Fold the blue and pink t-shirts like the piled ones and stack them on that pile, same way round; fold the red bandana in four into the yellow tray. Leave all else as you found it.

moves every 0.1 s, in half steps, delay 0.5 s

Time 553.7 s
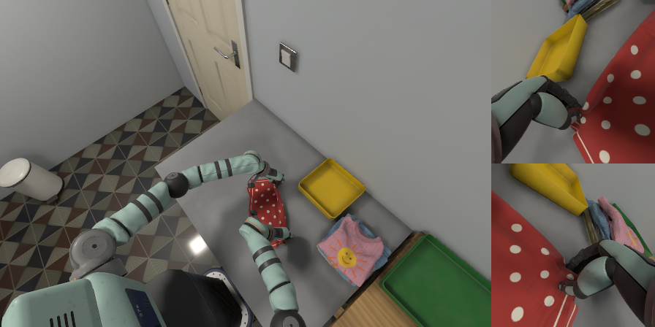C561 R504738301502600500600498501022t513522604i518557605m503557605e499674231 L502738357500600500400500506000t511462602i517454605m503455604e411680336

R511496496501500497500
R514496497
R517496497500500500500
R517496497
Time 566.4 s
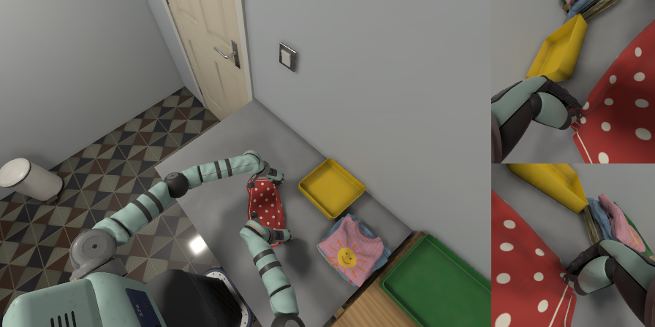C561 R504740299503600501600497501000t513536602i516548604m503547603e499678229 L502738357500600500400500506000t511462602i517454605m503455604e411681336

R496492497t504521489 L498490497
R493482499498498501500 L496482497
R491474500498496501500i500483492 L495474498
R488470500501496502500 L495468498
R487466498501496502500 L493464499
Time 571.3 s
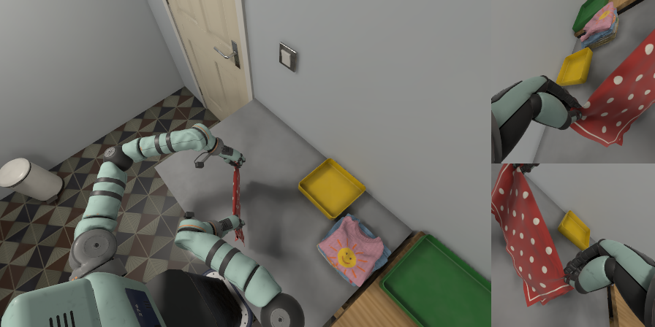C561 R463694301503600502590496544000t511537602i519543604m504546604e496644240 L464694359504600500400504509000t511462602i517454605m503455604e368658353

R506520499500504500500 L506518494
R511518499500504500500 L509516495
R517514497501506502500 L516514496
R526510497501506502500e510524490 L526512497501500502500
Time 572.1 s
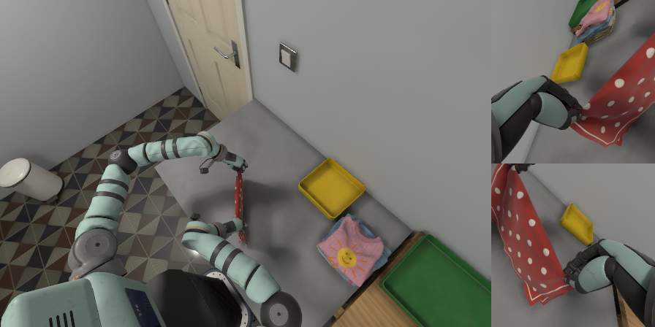C561 R465705301503600502592496540000t511537602i519543604m504546604e496651240 L466705359503600500401503509000t511462602i517454605m503455604e370664352

R533516498500508500500 L532516496501500502500
R530518497500506500500 L530518497
R530520497500506500500 L530518497500498500500
R531520494500508500500 L532520496
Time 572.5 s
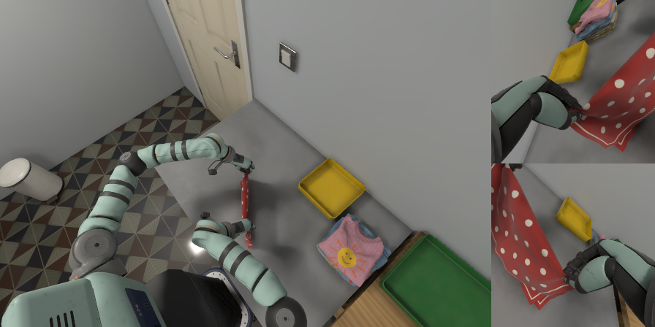C561 R472708301502600501594498535000t511537602i519543604m504546604e498654238 L473708359502600500400502510000t511462602i517454605m503455604e377666352

R529522495501508502500 L530522497503498501500
R529522498501508502500 L528522496503498501500
R528522496500508500500 L528522496
R526524497500508500500 L526522497
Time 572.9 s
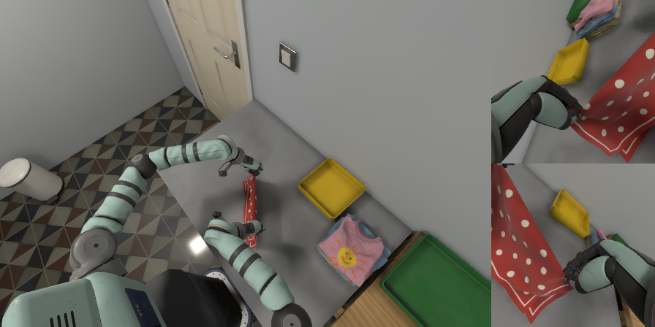C561 R480713301501600500596499529000t511537602i519543604m504546604e501659234 L482713358501600500400501509000t511462602i517454605m503455604e387670350

R526524497500508500500 L525522495500498500500
R525522495502508499500 L525522495
R523522496502508499500 L523522496
R521522497500508500500 L521522497
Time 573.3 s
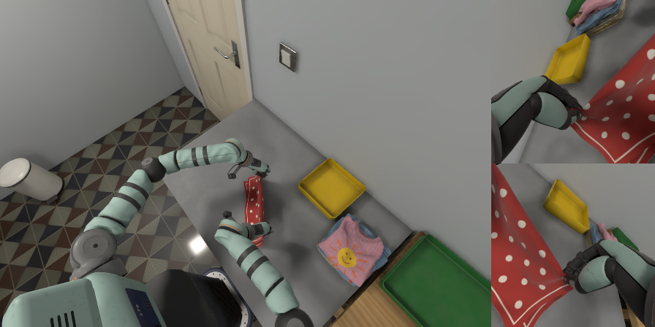C561 R487719301500600500597500523000t511537602i519543604m504546604e502662232 L488719358500600500400500508000t511462602i517454605m503455604e395673347

R519524497500508500500 L520522498502498499500
R519522497502508499500 L519522497
R517520497502508499500 L516522496
R516522496500508500500 L514520497
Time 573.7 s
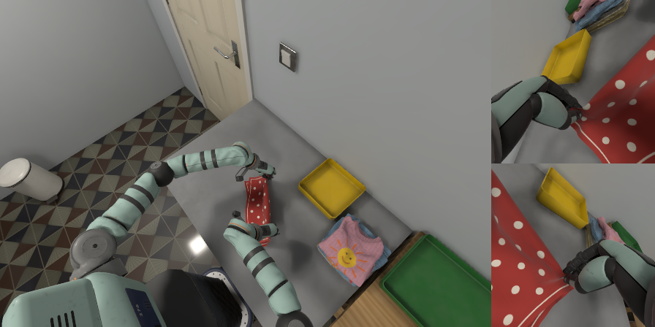C561 R492724300500600500598500518000t511537602i519543604m504546604e503665231 L494724358500600499400500507000t511462602i517454605m503455604e400675345

R513520495499506498500 L512518498
R511518496501506497500 L511518496501500497500
R511518499501506497500 L511518496
R508516498502506499500 L509516495
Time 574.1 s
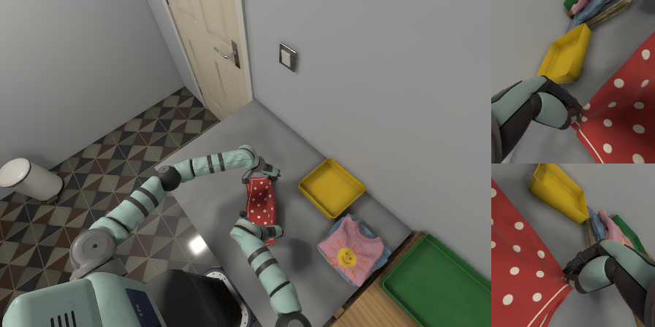C561 R497730300501600500599499512000t511537602i519543604m504546604e502669230 L498730358500600500400500507000t511462602i517454605m503455604e405677341

R505508497 L504506495
hold
hold
L496496497
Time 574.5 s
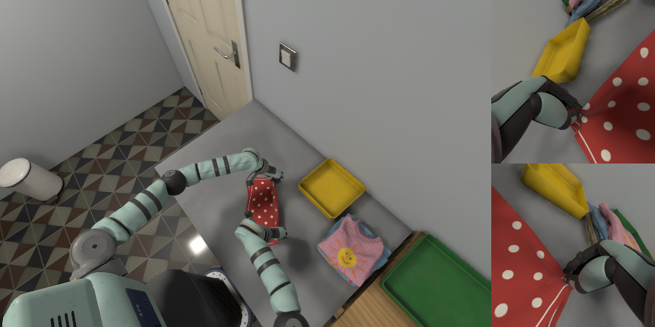C561 R500735300502600500600498506000t511537602i519543604m504546604e500672230 L502735358501600500400501507000t511462602i517454605m503455604e411680337

hold
hold
R499498498499500498500 L499496498501500497500
Ri498485493 L499496498501500493500
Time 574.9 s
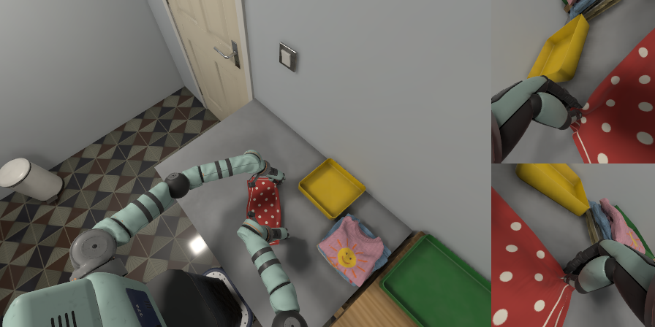C561 R501738300502600501600498504000t511537602i519543604m504546604e500673230 L503737358501600500400501506000t511462602i517454605m503455604e412680336

R501498497t503515494i498490496m500496498 Lt504487494i500512495m501504499
R501498497501500497500t502502499i499499499m500501500 L499498498500500496500t502499499i501503498m501499500
R503498498t502490502i501509501m500507501 L501496497t501511502i501494500m501493501
Rt502492502i500506501m500503501 L503496496t501510502i500496500m500495501
R503496498t503486502i500511501m500508501 L504496495t501516503i500491501m500491502
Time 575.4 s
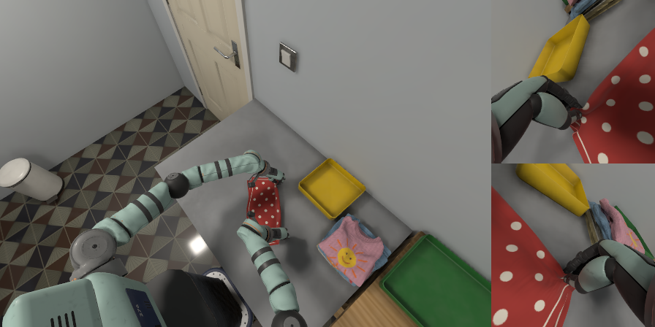C561 R501738300503600500600497504000t511537602i518544604m504545604e500673231 L503738358504600500400504506000t511462602i517454605m503455604e411681336

R505496497t501495501i500504500m500503500 L504496495t500507502i500496501m500496501
R507496496t500492500i500507500m500507500 L504494495t500507500i500494500m500494500
R507496496t499499500i500501500m500501500 L506494494t500501500i500499500m500499500
R508496498t500494500i500506500m500506500 L507496496t500504500i500495500m500496500
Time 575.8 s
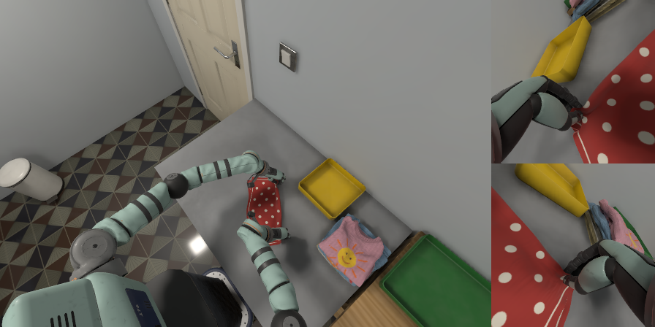C561 R502738300504600500600496504003t512533603i518548605m504549605e500673231 L503738358506600500400506506003t512467603i518451605m503451604e411682336

R508498498t500496500i500504500 L505496497t500503500m500497500
R508498498 L505494497i500497500
R508496498 L506494494
R508496498 L506496494
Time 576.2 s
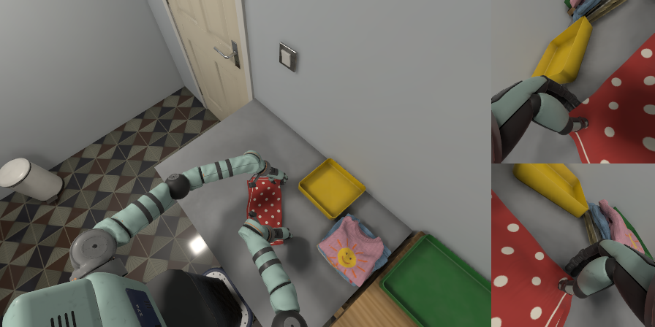C561 R504738300504600500600496504021t513523604i518556605m504556605e500673230 L505738358506600500400506507021t513478605i518444605m503444605e413681335

R510496497 L507496496
R510496497 L510496497
R511496496 L510496497
R511496496 L507494496
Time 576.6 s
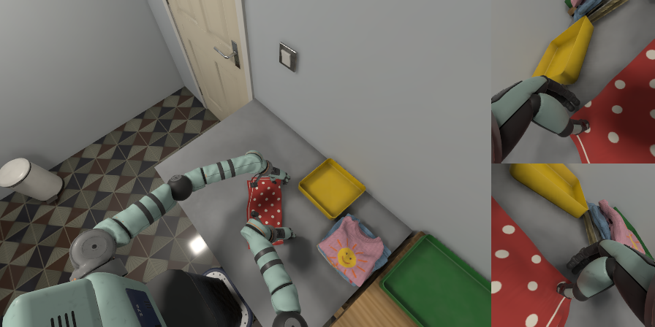C561 R506738300504600500600496504028t513519604i518560605m504560605e500673230 L507738358506600500400506507027t513480605i518441605m503441605e416681333

R508496498 L504494495
R504496500 L503494496
R502494499 L500492496
R501488497 L495486496
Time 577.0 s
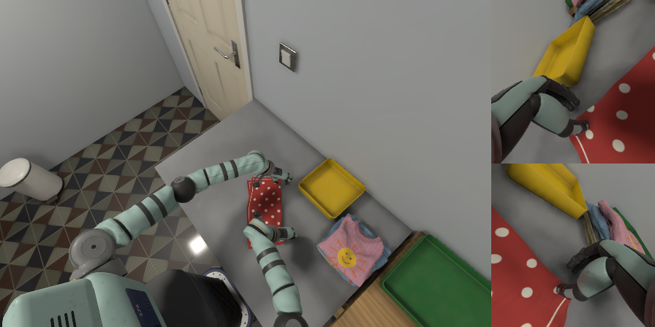C561 R508738300504600500600496504028t513519604i518560605m504560605e501673229 L509738358506600500400506506027t513481605i518441605m503441605e419680331

R498482497 L494480497
R496474497 L495474496
R496468497 L495468496
R494466497 L493464495
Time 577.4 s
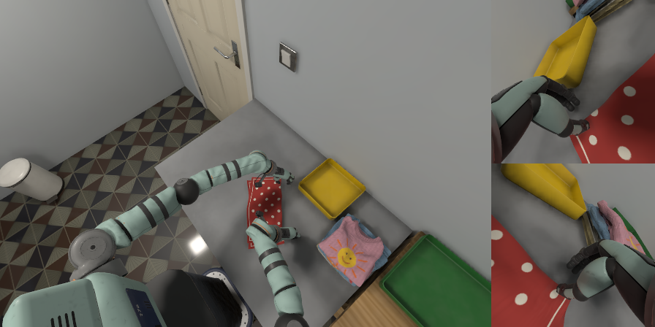C561 R510738300504600500600496504028t513519604i518560605m504560605e501673229 L511737358506600500400506506027t513481605i518441605m503441605e422678329

R494468497 L491464496
R496478497 L494476497
hold
R499496498
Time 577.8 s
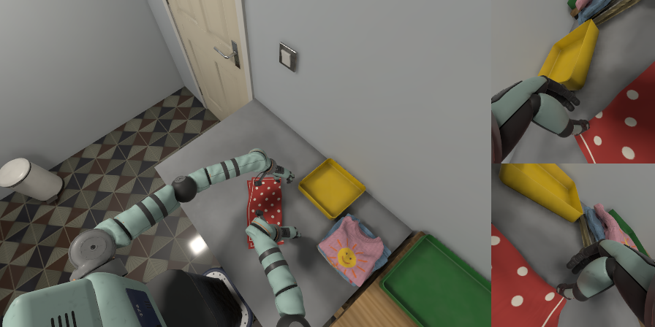C561 R509733300504600501600496504028t513519604i518560605m504560605e503671228 L511733358506600500400506506027t513481605i518441605m503441605e419678332

hold
L497494495
R498494497 L497492495
Re507508501 Le498506513
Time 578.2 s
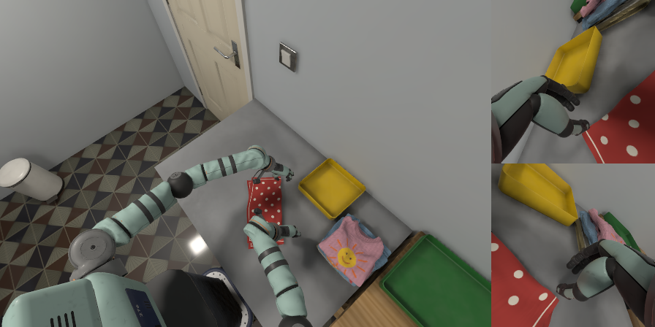C561 R509729300504600500600496504028t513519604i518560605m504560605e503668228 L510729358506600500400506506027t513481605i518441605m503441605e417676334

R499494498e514514504 Le492514523
Re516518505 L499496498e491524525
Re518516504 L500492500e493524524
Re518518504 Le494524522
R498496497e515516506 L496494497e496522521
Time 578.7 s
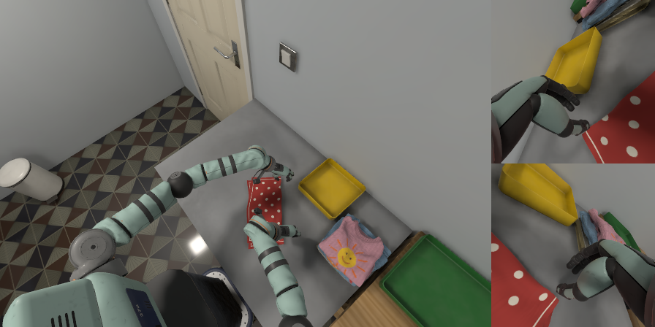C561 R509728300504600501600496504028t513519604i518560605m504560605e504669228 L510728358506600500400506507027t513481605i518441605m503441605e416677335

Re512514505 Le499520514
R498498497 L498498497
hold
hold
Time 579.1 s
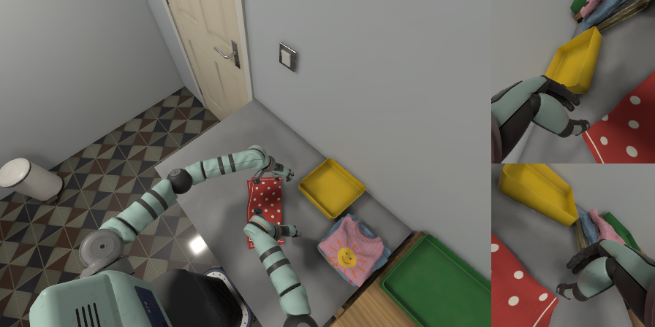C561 R509729300504600501600496504028t513519604i518560605m504560605e507672229 L510728358506600500400506506027t513481605i518441605m503441605e414681340

L497498495
hold
hold
R502496499501494502500t500499500 L490494499499494498500m500499500
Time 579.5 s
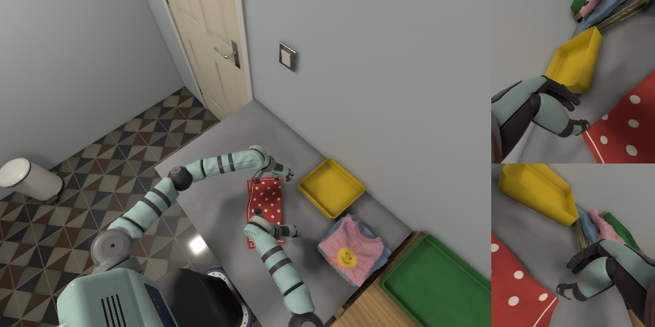C561 R509729300504600501600496504028t513519604i518560605m504560605e510674230 L510729358506600500400506506027t513481605i518441605m503441605e413685344

R503492501501486502500i500501500m500501500 L480490497499490498500t500501500i500499500
R502488503502482499500 L475490496500490500500m500499500
R502488503502482499500t500498500i500502500m500502500 L472490495498488501500t500502500i500498500m500498500
R504490503503480501500i500501500m500501500 L469490494497486499500m500499500
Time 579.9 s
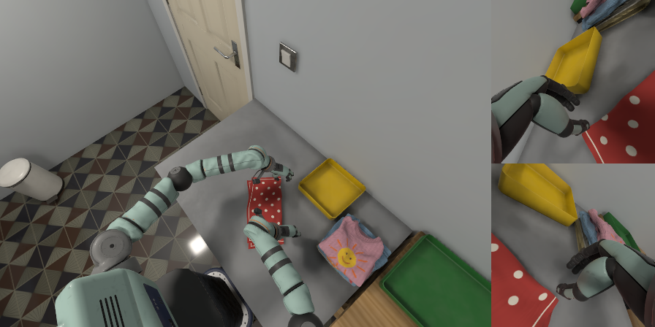C561 R509729300504600500600496504028t513519604i518560605m504560605e510674230 L509728358506600500400506506027t513481605i518441605m503441605e413685344

R505490504503476501500i500501500m500501500 L468490495497486499500t500502500i500498500m500498500
R505488504501476502500m500501500 L467490493497484499500
R505488504501474502500t500498500i500502500m500502500 L468488492497482499500t500502500i500498500m500498500
R506490506503472501500i500501500 L466490492497482499500i500499500
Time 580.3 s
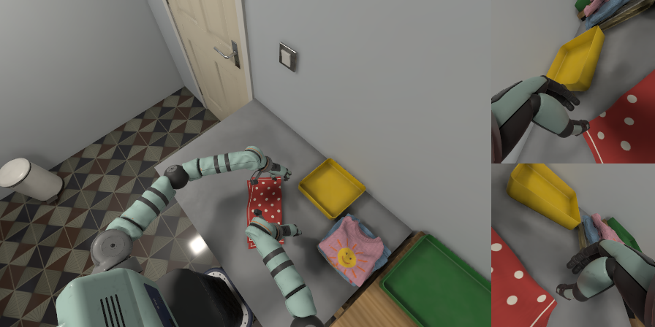C561 R509727301503600502599497514030t513518604i518561606m504561605e511675227 L505727358506600500400506499029t512481605i518440605m503440605e406684347

R505490509503472501500t500498500i500502500 L466490489497482499500t500502500i500498500m500498500
R505492509503470501500m500501500 L468492488497480499500
R503492510504468503500t500498500i500502500m500502500 L469494485497480499500t500502500i500498500m500498500
R503494510504468503500 L470494480497478499500
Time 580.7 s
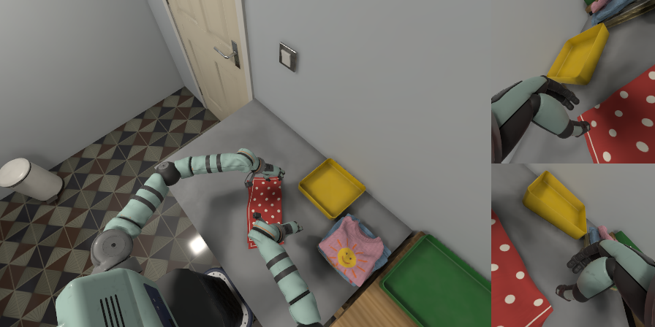C561 R511726303502600503595497532033t512517604i518562606m504562605e514675223 L499725357507600499401507487033t512483604i518438605m503438606e398683351

R503496510504468503500t500498500i500502500m500502500 L471496477497476499500t501502500i500498500m500498500
R502498512504468503500 L472496474497474499500
R502498515505466504500t500498500i500502500m500502500 L472498470496474497500t500502500i500498500m500498500
R497500520503466505500 L469500469495472498500t500502500
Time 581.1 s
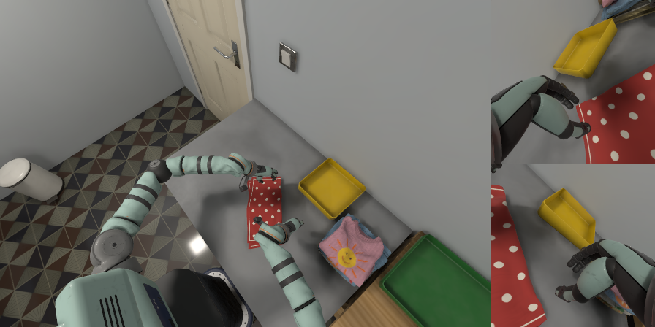C561 R512724305500600505585497552036t512515604i518564606m504564605e516676219 L492724355509600498404508472036t512485604i518436605m503436606e390682353

R495500524503466505500t501498500i500502500m500502500 L468500467495470498500t500503500i500498500m500498500
R493500524503464505500 L470502466496470497500
R491502525502464503500t500498500i500502500m500502500 L471502468496472497500t500502500i500498500m500498500e498508501
R489502526504466503500t500498500 L472500470496472497500t500502500e501504502
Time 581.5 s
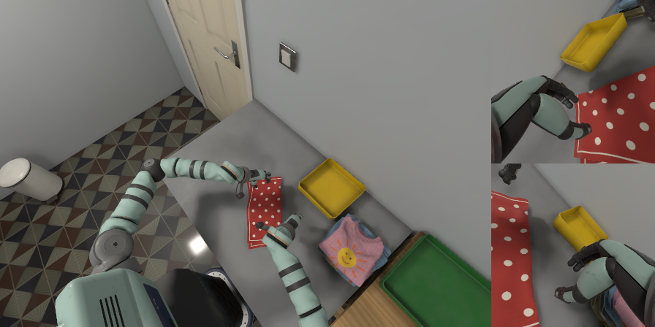C561 R512724308497600507570497572040t512513604i518566606m504566605e517677216 L485724350510599498411508455040t513486604i518434605m503434606e385683353

R489502525505466504500t500497500i500502500m500502500 L476500472496472497500t500502500i500498500m500498500
R488500523505466504500t500498500 L480500477496472497500
R487502521502468503500t500498500i500502500 L482504480496472497500t500502500i500498500m500498500
R488502520502470503500m500501500 L487504484496474497500
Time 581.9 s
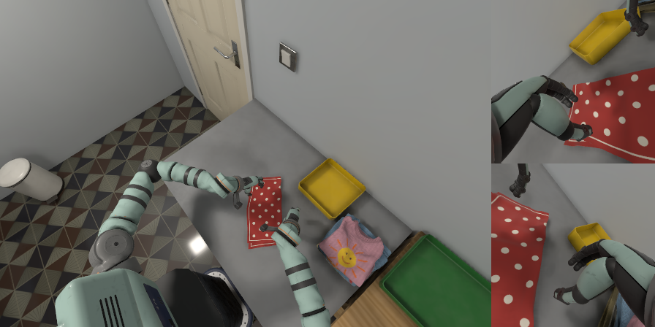C561 R511725313492599507551498586044t513512604i518568606m504568605e516679216 L479725345513599497422508438044t513489604i518433605m503432606e383684353

R487504518502472503500 L493504488497476499500
R486506517502478503500 L499508489499478498500
R487508514501482502500 L503510489499482498500
R488510511501482502500 L506510485499484498500
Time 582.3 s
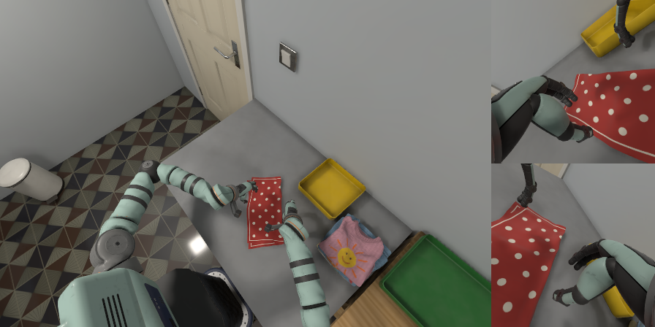C561 R509726320487599506524497597048t513509604i518570606m503570605e514681222 L474726339516599497439508421048t513491605i518431605m503430606e384686353

R488510511501484502500 L507510484499484498500
R488510511501486502500 L509510483500484500500
R490510510501486502500 L509510483500486500500
R489512509501488502500 L510510485501488497500
